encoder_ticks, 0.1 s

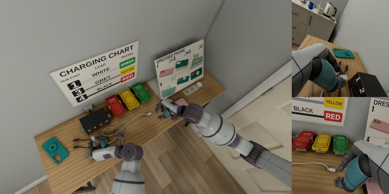R joints 32 24 -26 109 15 -75 58, 703 -110 70, 13 36 -92, 95 -31 1, 9, tips 21 37 153, 23 79 155, 9 54 93. L joints 39 30 -44 96 -22 -90 155, 777 286 58, 85 5 -53, 10 -99 7, 2, tips 21 -43 154, 24 -74 155, 9 -56 79. Torso joints 549. Base. Camera 481 244 926, 36 -36 -86, -58 -81 9
2410,2317,1754,3290,2220,1190,2705,9,21,37,153,23,79,155,9,54,93,2490,2391,1549,3145,1798,1024,3817,2,21,-43,154,24,-74,155,9,-56,79,549,0,0,2048

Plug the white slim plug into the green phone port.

2410,2317,1753,3289,2221,1190,2704,9,21,37,153,23,79,155,9,54,93,2494,2385,1552,3130,1800,1034,3819,0,23,-59,149,26,-59,150,9,-55,80,549,0,0,2048
